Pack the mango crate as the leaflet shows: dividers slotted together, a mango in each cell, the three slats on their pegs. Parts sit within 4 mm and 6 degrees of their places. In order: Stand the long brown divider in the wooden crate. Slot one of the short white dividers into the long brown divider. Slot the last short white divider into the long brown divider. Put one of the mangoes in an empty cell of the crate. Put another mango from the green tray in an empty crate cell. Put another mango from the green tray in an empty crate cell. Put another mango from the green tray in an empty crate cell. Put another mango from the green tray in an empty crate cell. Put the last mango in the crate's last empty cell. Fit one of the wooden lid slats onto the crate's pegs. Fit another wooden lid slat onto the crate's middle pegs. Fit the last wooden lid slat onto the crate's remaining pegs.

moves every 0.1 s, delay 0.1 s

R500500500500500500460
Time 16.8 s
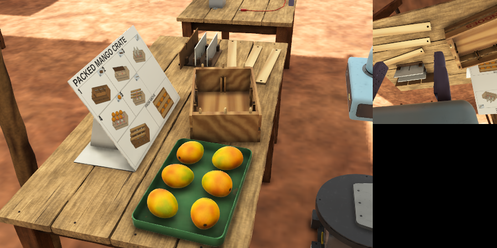C533 R581601572500600500471499404072e653512561

R495501504500500500460
R487502510500499500460
R477507518501496500463
R469513524503491500500
R463518529505485500500
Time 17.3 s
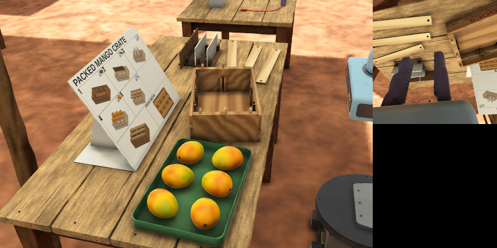C533 R574603577500600501475501403032e647513563

R459522533506481500500
R457524534507478499500
R456525535507477499500
R456526535508475498500
R458526535509474497500
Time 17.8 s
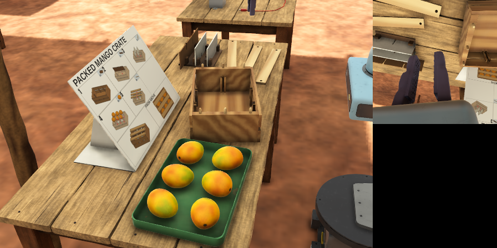C533 R551615596500599513514513402022e623522575

R458526534509473496500
R457526534509473495500
R457526534509474495500
R457526534509474494500
R457527534509474493500
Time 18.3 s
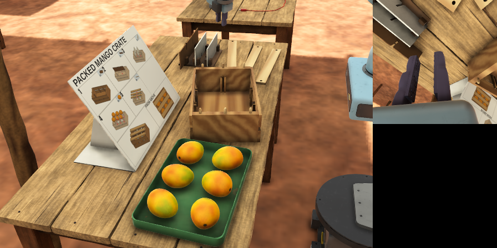C533 R528630615499596528561523424022e601540585

R457528534508475493500
R458528534508477493500
R459528534508480493500
R461527530507483493500
R467524525505487495500
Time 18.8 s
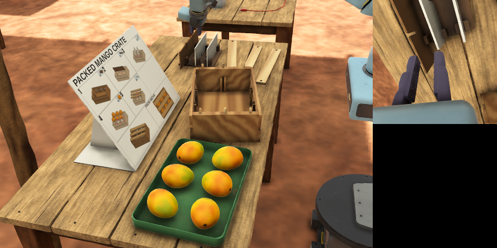C533 R506645634498591541589520460022e582566592

R475520519503491497500
R483517514
R490511508501499500500
hold
hold
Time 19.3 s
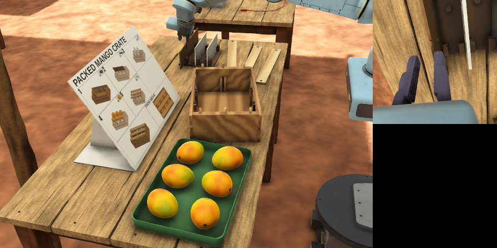C533 R496654642498590544594517470022e573591594

hold
hold
R500509500500499499500
R501517500
R500518500500499499500
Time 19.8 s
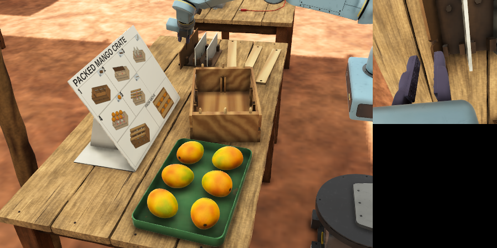C533 R496656642498589545594516471022e573592594

R499513500
R498509500
R499505501
hold
R500500500
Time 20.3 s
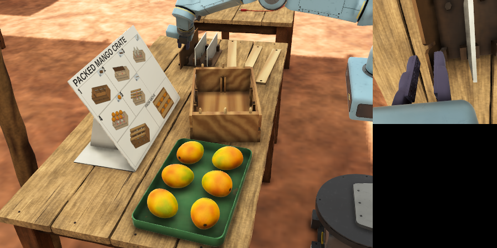C533 R496662642498589545595516472022e572597594

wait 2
R497500501500500500478
R495500502
R496501501
R499499501
R499496501
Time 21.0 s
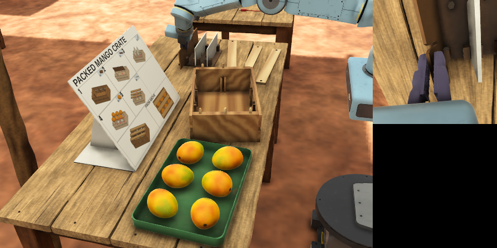C533 R494662642499590545595516472007e571602594

R498493501
R497489501
R496487501
R497488501
R500489500
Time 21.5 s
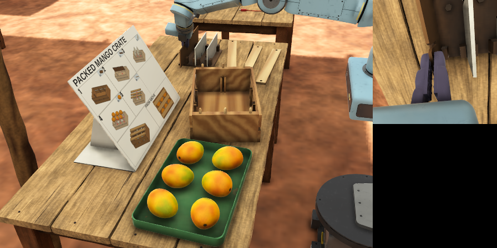C533 R495659642501590544595513472004e571601594

R502491500
R503493499
R503494499
R503492499
R504487498
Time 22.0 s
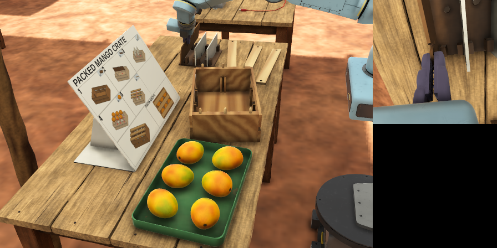C533 R497655642498589545595516472003e573591594

R505478496
R507470488
R509466478500499499500
R512466463501498498500e513456484
R514472453501498498500e514457479
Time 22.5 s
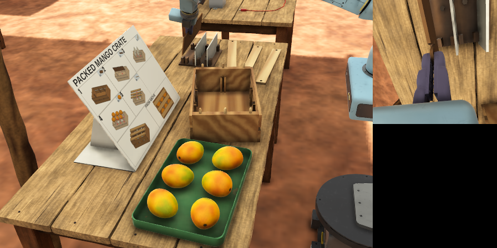C533 R500642636498589545595516472003e577576591

R514479446500497498500
R514484442500497497500
R514487442501497497500
R513490441501496497500
R513493442500496497500
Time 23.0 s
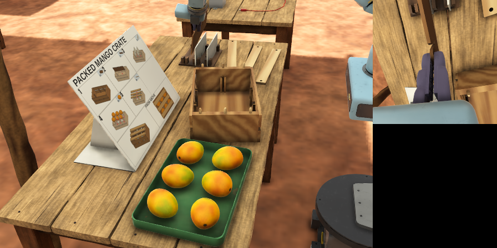C533 R507631607499589546597512477003e584556577

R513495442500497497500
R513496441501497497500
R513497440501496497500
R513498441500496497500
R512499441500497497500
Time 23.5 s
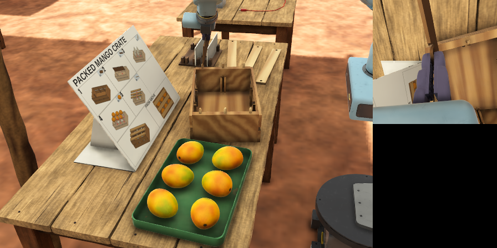C533 R514628574501588547599507485003e587548560

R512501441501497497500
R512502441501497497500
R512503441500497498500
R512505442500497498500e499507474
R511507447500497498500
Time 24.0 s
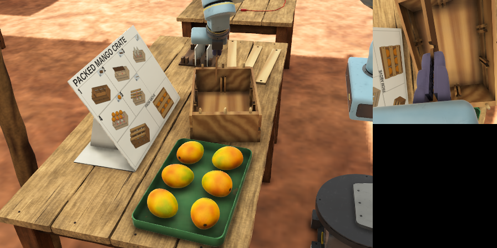C533 R520628542502588548600503491003e589548543

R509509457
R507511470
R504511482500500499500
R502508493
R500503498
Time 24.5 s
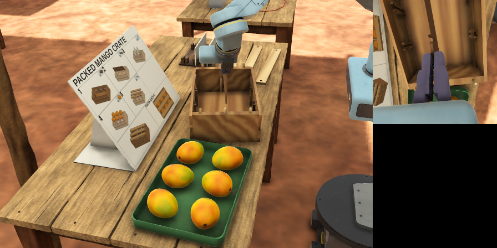C533 R525633521502588548600501494003e587553533

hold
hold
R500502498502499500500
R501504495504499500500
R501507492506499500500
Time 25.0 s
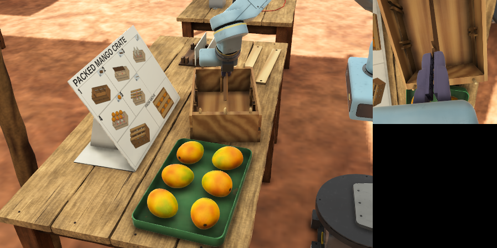C533 R525634520503587549600500494003e587554532

R501508491506499500500
R501508492506499499500
R500507493505499499500
R500506495504499500500
R500505497503499500500
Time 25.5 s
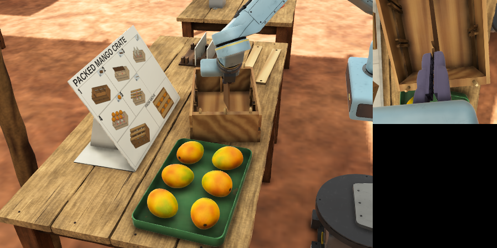C533 R525638515503582558600500496003e586560524

R501503499
hold
hold
hold
R500502499500500500510
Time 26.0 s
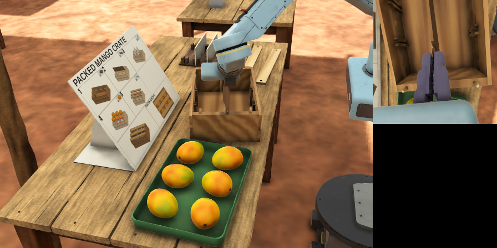C533 R525640515502580560600500497003e586561523

R500503498499500500507
R500505498495500500500
R501505499491500500500
R502504500487500500500
R503506498483500501500
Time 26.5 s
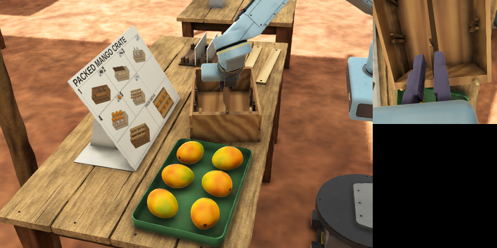C533 R526642514502585552600500497013e585560525

R502505499482500501500
R501504499482500501500
R500505499481500500500
R500504499482500500500
R499503499483500501500
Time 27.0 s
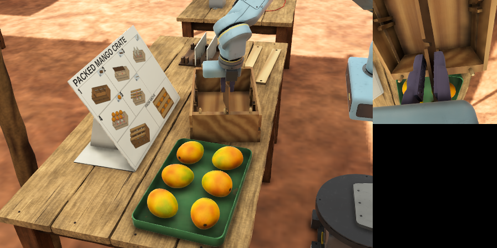C533 R526644513500598521600500497013e585554541

R498502499485501501500
R498502500490501500500
R498502500494500500500
hold
R500500501499500500500
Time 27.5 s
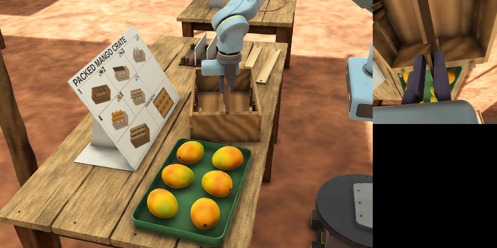C533 R525646513499600501600501496013e584553552

hold
hold
R500500500500500500487
hold
hold
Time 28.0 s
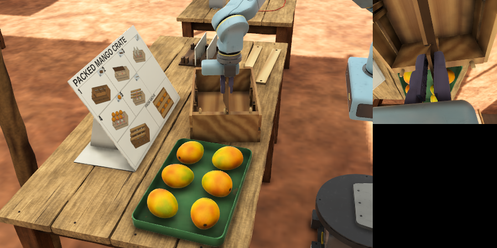C533 R525646513499600500600501496006e584553553

hold
hold
hold
R500499500501500500500
R499492500505500499500
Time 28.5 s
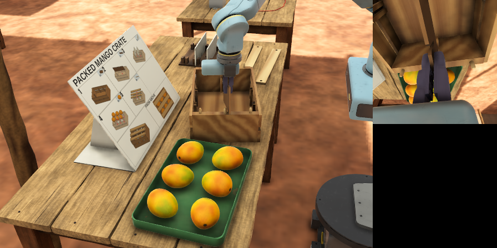C533 R525646513499600500600501496003e584553553

R499485500509500499500
R499483502512501499500
R499485505514501499500
R498488506514501499500
R498490507514501499500
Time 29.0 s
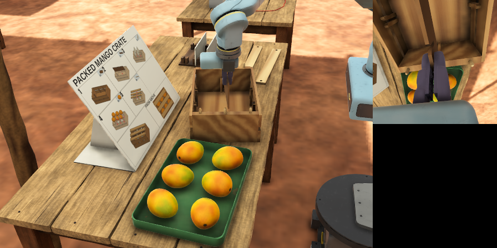C533 R525638515501598520600500495003e586552545

R498492510514501500500
R498495511514501500500
R498500510511501499500
R499506508508501499500
R499505505
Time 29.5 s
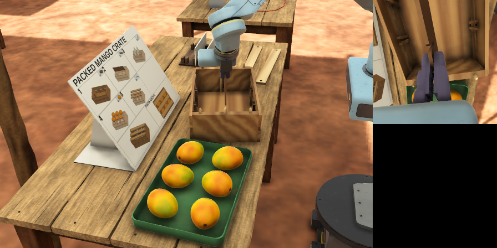C533 R524636520504591542600500493003e586554536

hold
hold
R500504500501500500500
R500509500
R500511500
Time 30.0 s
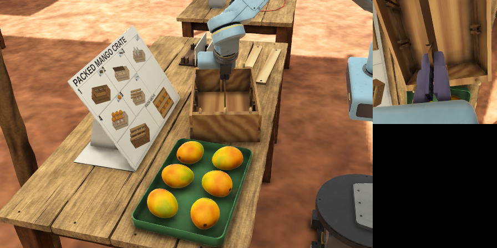C533 R524638520504589545600500492003e586555534

R500509500
R500508498
R500507496499500500500
R500506498497500500500
R500506502496500500500
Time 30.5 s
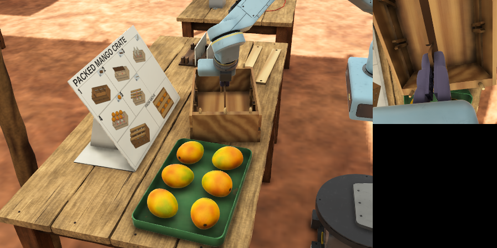C533 R524643520504590544600500492003e584558534

R500509503496500500500
R501512502497500500500e496503510
R500515501498500500500
R500518501
R500525500
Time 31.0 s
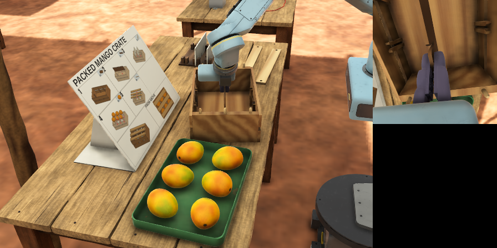C533 R524649521504592539600499492003e582559538

R500530501
R500527500
R500522500
R500515500
R500510500
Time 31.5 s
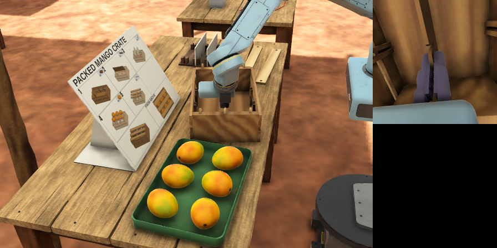C533 R524663521504592539600499492003e578567536

hold
hold
hold
R500502500501500500516
hold
hold
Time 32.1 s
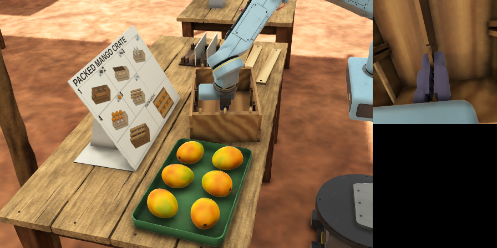C533 R524664521503592538600500492005e577568536

R500499500
hold
hold
R501498500
R502493500
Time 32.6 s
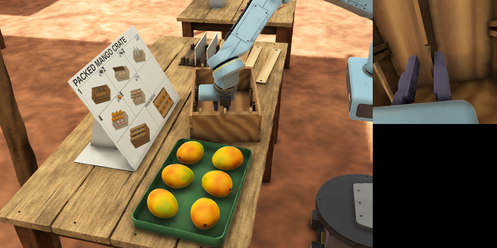C533 R524664521503592539600500492022e577568536

R503487500
R502481500
R501476507
R500472520
R499473536499501500500
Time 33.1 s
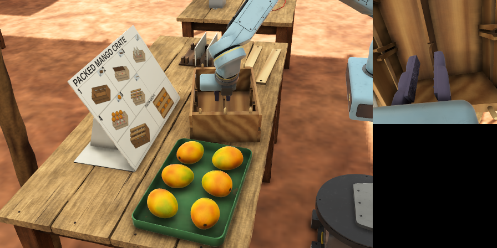C533 R525655523503592539600500493022e580562537

R499479550498502500500
R499485558498503501500
R499489560498503501500
R498492560498503500500
R498495561498504500500e505494538
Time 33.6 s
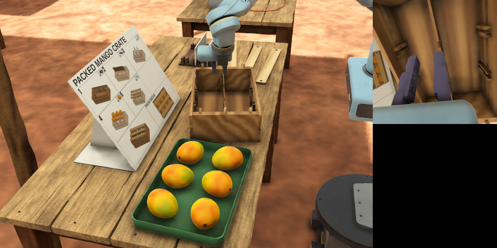C533 R525645552504593535599500488022e585551554

R498496560498504500500
R499496560498504500500
R499497560498504501500
R499499560498504501500
R498500560498504500500
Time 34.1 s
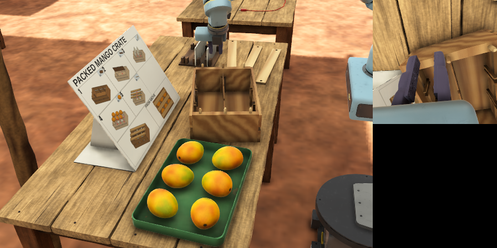C533 R524643586506595531598500481022e589549574

R498501561498504500500
R499502560498503500500
R499502560498503501500
R498505560498504501500
R498507560498503500500
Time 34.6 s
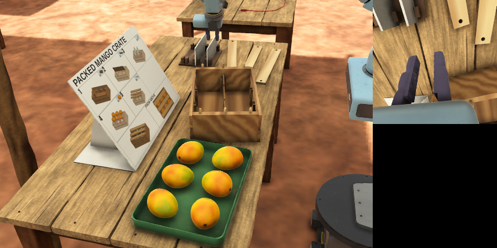C533 R524644619507596527596500474022e590554591

R499511555499502500500
R499514548499502500500
R499517536499502500500
R499518521
R500513509
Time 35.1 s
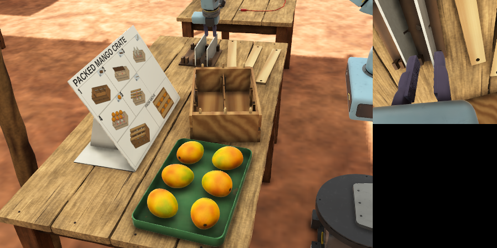C533 R524651644509597524595499470022e589567606

R500506503
hold
hold
R498510500e499507504
R497520501500499501500
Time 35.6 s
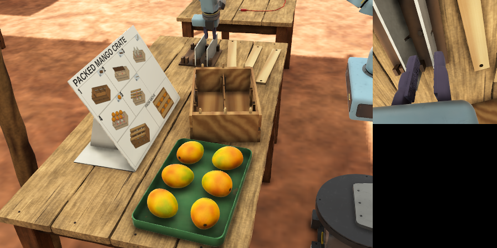C533 R524654646508597524595499470022e588569607

R497521501
R498514500
R498509500
R498506501
hold
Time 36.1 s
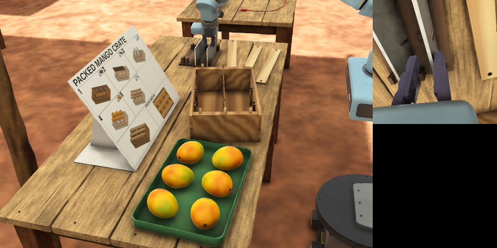C533 R522663646508597524596500471022e587575609

hold
hold
R500500500500500500478
hold
hold
hold
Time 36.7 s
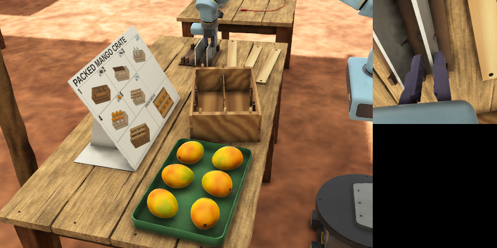C533 R522663646508597524596500471010e586576609

hold
hold
R500495500
R500485500
R500475499
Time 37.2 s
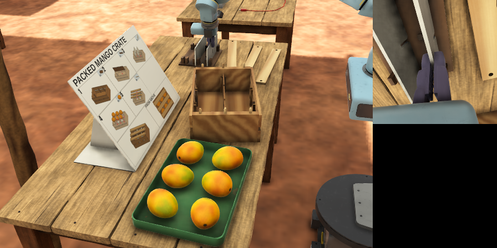C533 R522662646508597524596500471003e586575609

R500471497
R500469486500503500500
R500467470500508501500
R500468456499512502500
R500473446498515502500
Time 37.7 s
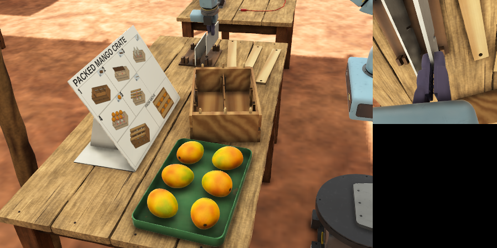C533 R522646640508597524594501465003e589564604

R500479441498518502500
R500482437498520502500
R500485437497522502500
R500487436497523502500
R500489436498523501500e499490473
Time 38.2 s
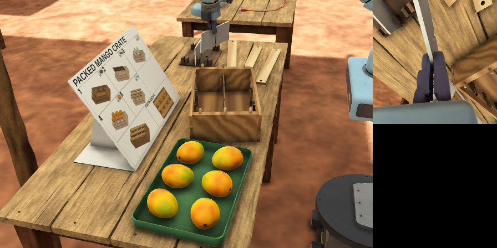C533 R521635607510598517576503435003e590552587

R500489436498524501500
R500492437498524501500
R500493436498524500500
R500494435498524500500
R499495435499523500500
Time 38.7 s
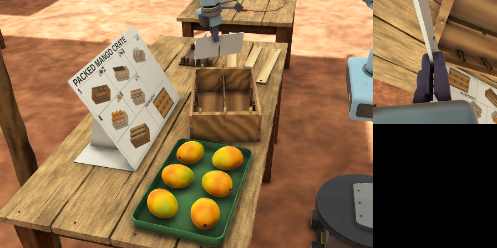C533 R521629572514599508540502408003e589547571

R500498436499521499500
R500501436499519499500
R499504440499517499500
R500508446499514499500
R500513461499509499500
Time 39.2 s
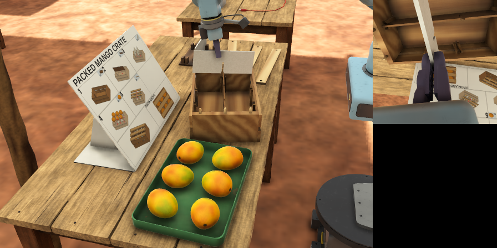C533 R520629537516599500502500400003e587549554

R500516477500505500500
R499513489
hold
hold
hold
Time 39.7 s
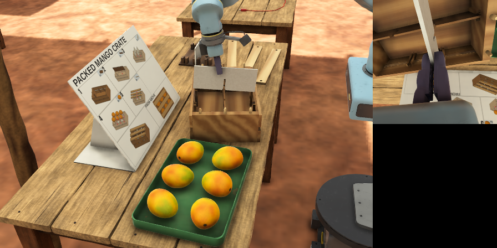C533 R520635524517599499492500400003e584554547

hold
R500504501
R500508501
R500511501
R500511500
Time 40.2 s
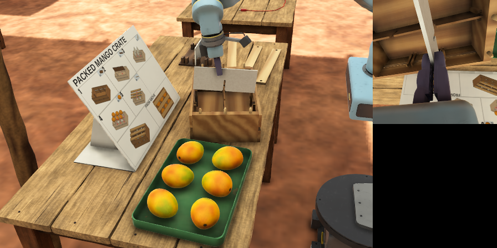C533 R520636525517599499493500400003e584554547

R502509500500500499500
R503507500500500498500
R501507500500500496500
R498509500499500495500
R497512500499500495500
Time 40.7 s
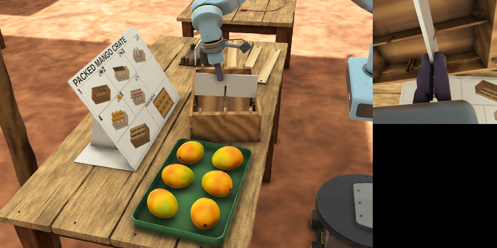C533 R521641525520598499493500400003e582557547

R497514500500500496500
R498516500
R499518500
R500524500
R500529500
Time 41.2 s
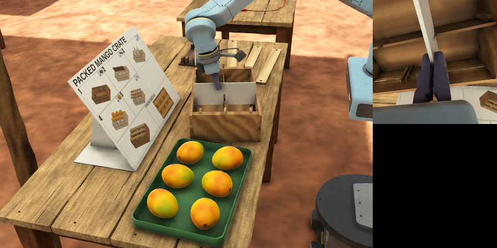C533 R520650525525597498493500400003e577564547

R500528500
R500522500
R500516500
R500509500
R500504500
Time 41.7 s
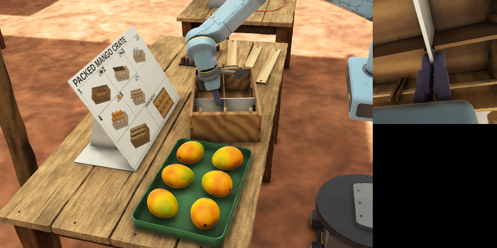C533 R520663525525597498493500400003e574571546

hold
hold
hold
hold
hold
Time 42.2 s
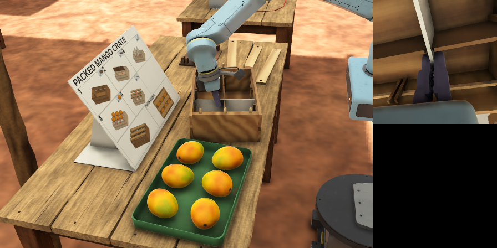C533 R519663525525597498493500400003e574571546

hold
R500503500500500499516
hold
hold
hold
R500498500
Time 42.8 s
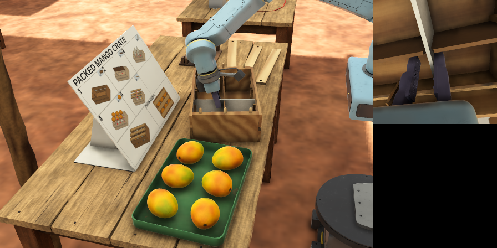C533 R519664525526597498493500400022e573572546

R500495499
R500491498
R500486497
R500481499
R499475510500498500500
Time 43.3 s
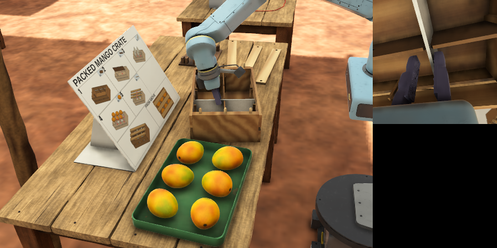C533 R519660524526597498493500400022e574570546

R498471524500496501500
R497475540499492501500
R496482552499487502500
R495488559499484502500
R496490561500482502500e505493534
